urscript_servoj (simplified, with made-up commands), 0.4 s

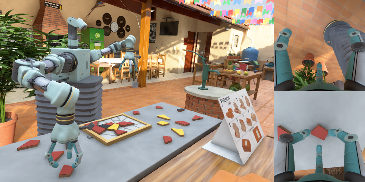R joints 70 91 -81 64 -114 96 -156, 292 -738 45, -1 0 -100, 15 -99 0, 53, tips 0 -35 147, 30 18 146, -30 17 146. L joints 117 58 -93 119 -111 124 -56, 391 279 253, 0 0 -100, 26 -97 0, 142, tips 0 82 147, 71 -41 147, -71 -41 147. Torso joints 306. Base. Camera 556 -1317 454, -5 97 -23, 100 7 6
right: servoj([1.2194, 1.5948, -1.4117, 1.1167, -1.9908, 1.6832, -2.7176])
right: rq_move(160)
right: set_thumb([0.000, -0.035, 0.147])
right: set_index([0.030, 0.018, 0.146])
right: set_middle([-0.030, 0.017, 0.146])
left: servoj([2.0432, 1.0088, -1.6232, 2.0699, -1.9401, 2.1722, -0.9759])
left: rq_move(0)
left: set_thumb([0.000, 0.082, 0.147])
left: set_index([0.071, -0.041, 0.147])
left: set_middle([-0.071, -0.041, 0.147])
set_torso([0.306])
set_base([0.000, 0.000, 0.0000])

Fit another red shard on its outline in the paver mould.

right: servoj([1.1901, 1.5835, -1.4409, 1.0938, -1.9271, 1.6139, -2.7009])
right: set_middle([-0.031, 0.017, 0.146])
left: servoj([2.0432, 1.0079, -1.6232, 2.0696, -1.9401, 2.1722, -0.9753])
